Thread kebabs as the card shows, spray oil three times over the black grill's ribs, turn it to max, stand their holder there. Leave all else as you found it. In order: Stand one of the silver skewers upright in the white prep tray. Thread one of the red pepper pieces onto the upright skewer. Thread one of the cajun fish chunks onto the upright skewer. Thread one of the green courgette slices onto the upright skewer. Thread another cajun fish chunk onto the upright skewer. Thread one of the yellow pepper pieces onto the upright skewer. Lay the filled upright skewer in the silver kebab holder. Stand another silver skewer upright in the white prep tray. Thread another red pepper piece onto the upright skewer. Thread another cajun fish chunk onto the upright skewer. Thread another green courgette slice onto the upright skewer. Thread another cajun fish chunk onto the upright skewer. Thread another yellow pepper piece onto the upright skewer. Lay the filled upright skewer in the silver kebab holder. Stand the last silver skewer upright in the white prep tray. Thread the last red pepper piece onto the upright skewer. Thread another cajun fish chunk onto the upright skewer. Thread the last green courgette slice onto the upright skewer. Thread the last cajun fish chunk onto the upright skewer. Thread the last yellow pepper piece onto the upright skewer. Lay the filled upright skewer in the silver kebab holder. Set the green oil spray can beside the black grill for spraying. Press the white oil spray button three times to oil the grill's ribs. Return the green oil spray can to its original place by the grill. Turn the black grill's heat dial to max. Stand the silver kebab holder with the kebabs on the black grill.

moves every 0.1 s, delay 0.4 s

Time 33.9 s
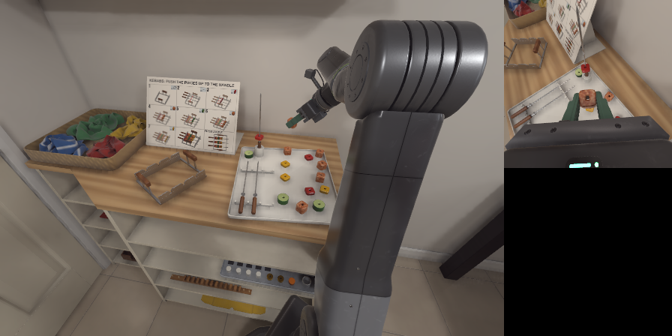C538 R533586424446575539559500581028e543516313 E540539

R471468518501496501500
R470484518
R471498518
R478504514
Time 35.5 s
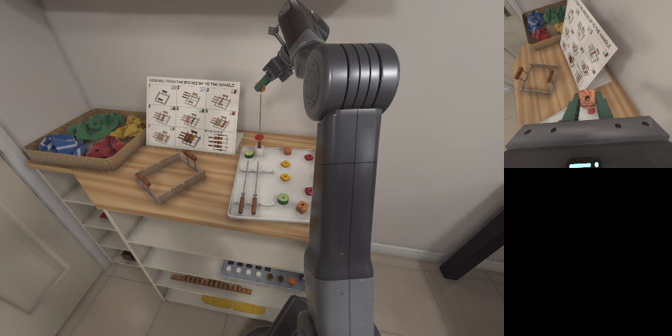C538 R507563442442574534551500586028e534523328 E540539

R501523499
R500534499
R500543498
R500550498
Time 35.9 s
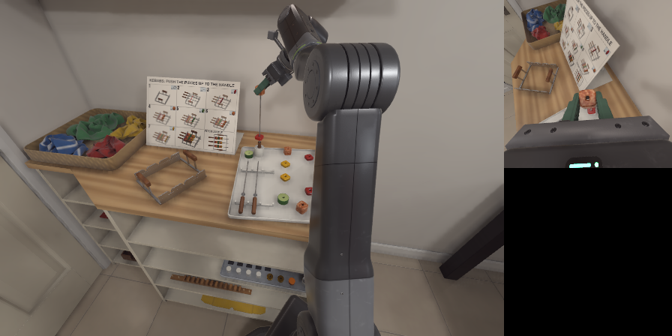C538 R507567442442574534550500586028e534523328 E540539

R500551498
R500548498
R501543499
R501532499
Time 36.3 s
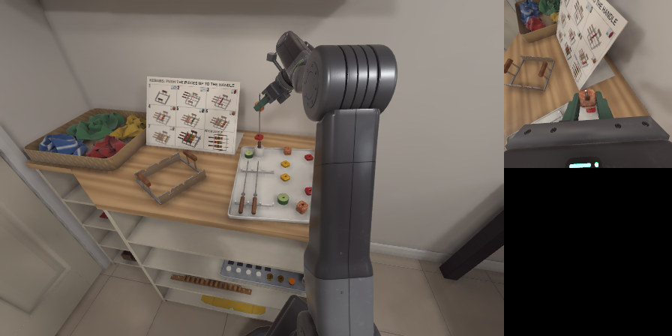C538 R507584442442574534550500586028e534524329 E540539

R500520498500500500516
R500508498
hold
hold
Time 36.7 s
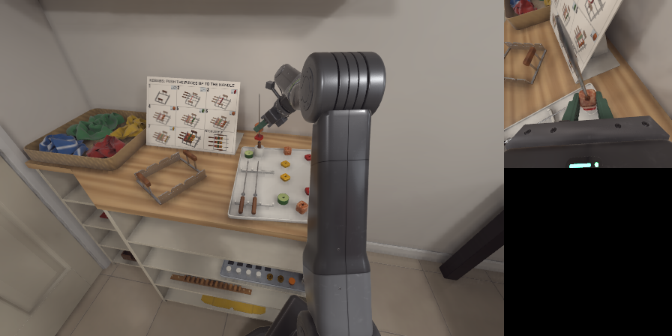C538 R507605442442574534550500586028e534527334 E540539

R500499498
hold
hold
hold
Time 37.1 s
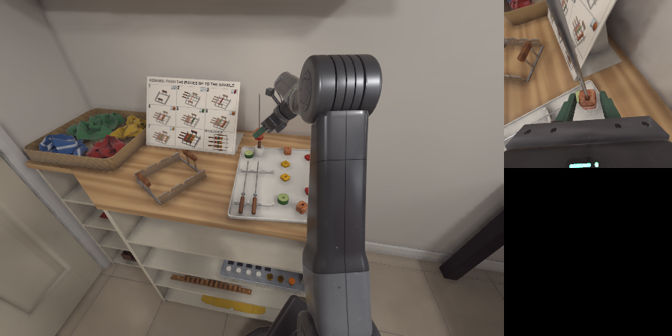C538 R507609442442574534550500586044e534528335 E540539

hold
hold
R508497494500500500509
R517495488
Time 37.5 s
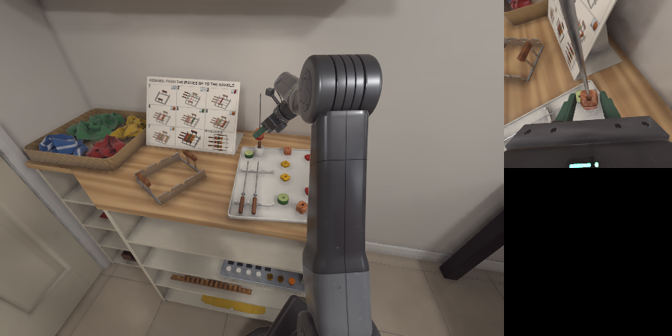C538 R507609441442574534550500586044e534528335 E540539

R526496478
R531498469
R530502462
R526506458
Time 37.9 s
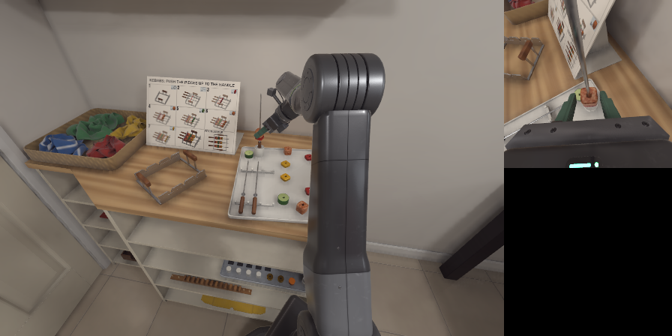C538 R509608440442574533550500586046e535528335 E540539

R524508456
R525508455
R525508455
R525508455
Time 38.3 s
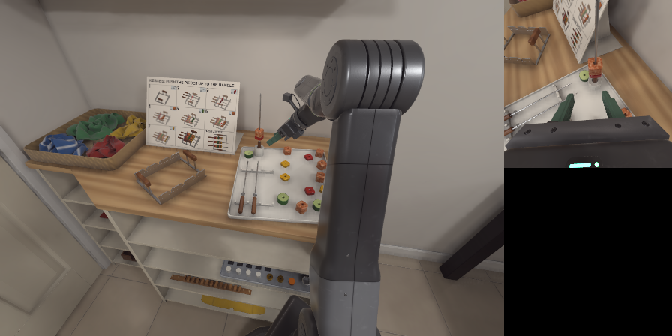C538 R522609426442574534551500586053e540522326 E540539

R525509455
R525509456500500499500
R524508456
R524508456
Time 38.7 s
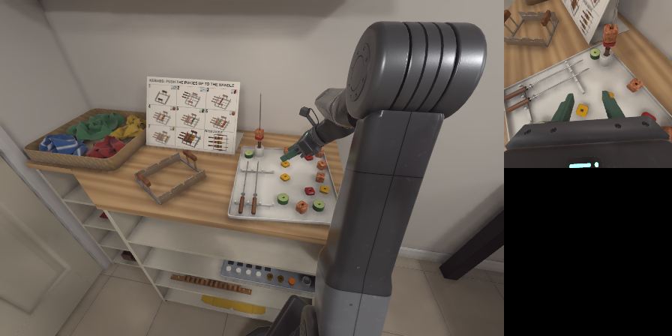C538 R533613407442574534551500586053e544516314 E540539

R524508458499500500500
R523508460
R519507466
R515505472
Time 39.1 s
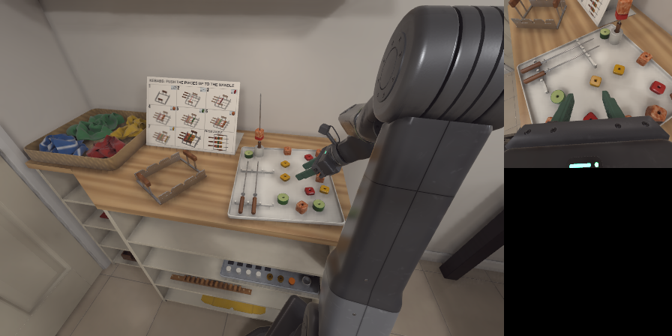C538 R544617388442574535551499586053e546513303 E540539

R511504480
R507503487
R503501494
hold
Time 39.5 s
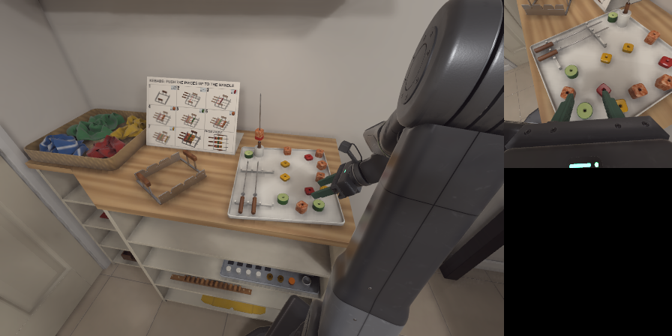C538 R553620372442574534551500586053e548511296 E540539

hold
hold
hold
hold
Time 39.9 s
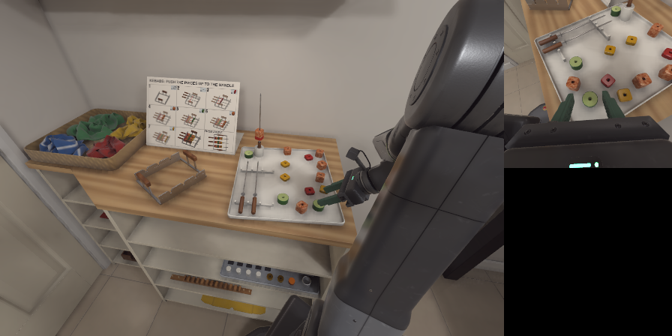C538 R555621367442574534551500586053e549511294 E540539

hold
R500500500
hold
R500500500
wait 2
R497507502
R495515503
R495520503
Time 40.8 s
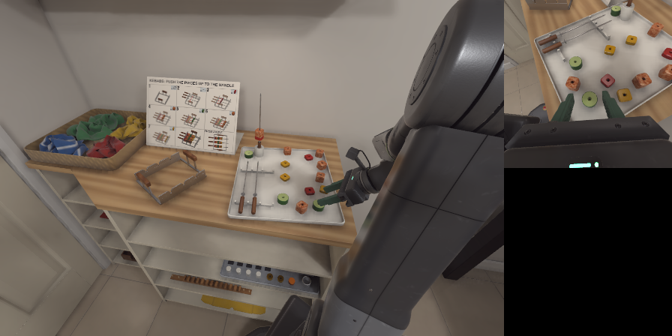C538 R555621367442574534551500586053e549511294 E540539

R497522502
R499518501
R500512500
hold
R499501499
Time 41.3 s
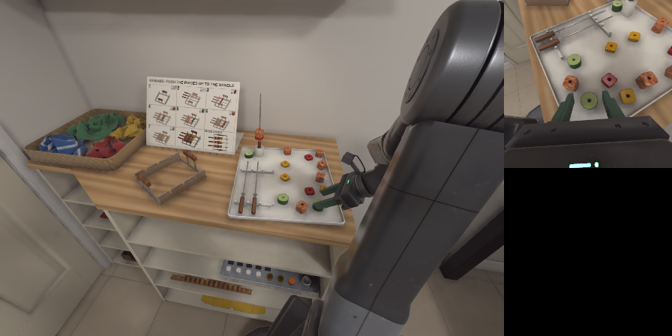C538 R554627368442574534551500586053e551512299 E540539

R499499499501500500477
R500499499
hold
hold
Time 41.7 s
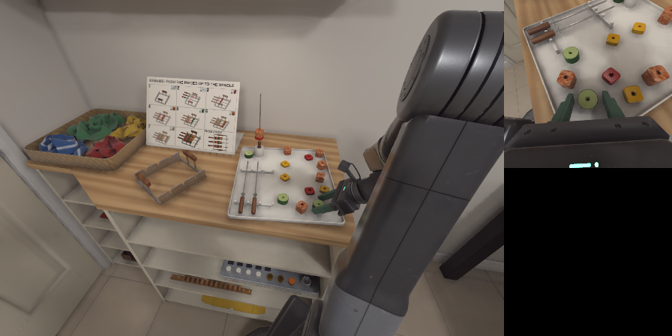C538 R554633369442574534551500586053e553514304 E540539

hold
hold
hold
hold
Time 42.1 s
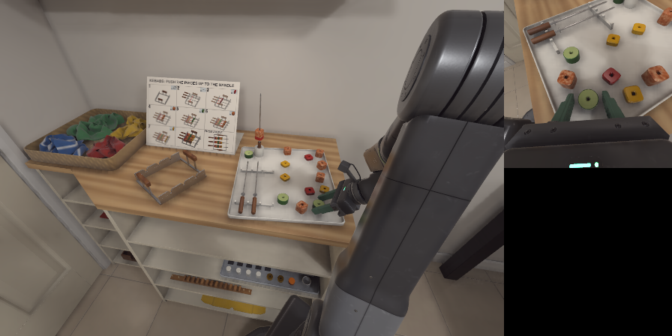C538 R554633368442574534551500586043e553514304 E540539

R500488500500500500490
R499475500
R497462501
R495455506
R489457517
R483462527
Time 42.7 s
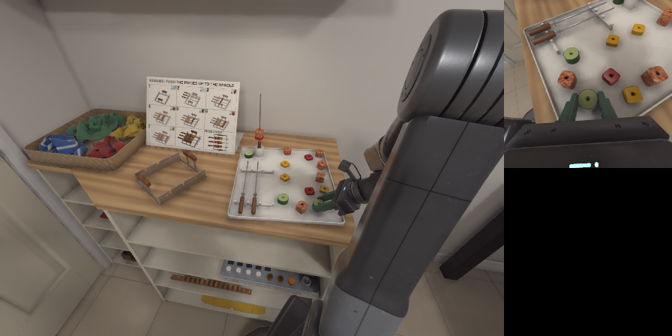C538 R554631369442574534551500586036e552513302 E540539

R480466533
R478468534
R477469534
R478469534
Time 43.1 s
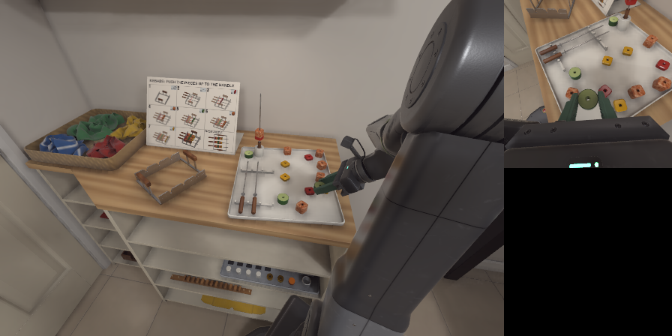C538 R551613373443574534551500586036e546510291 E540539

R479468534
R478469534
R478469534
R478468534
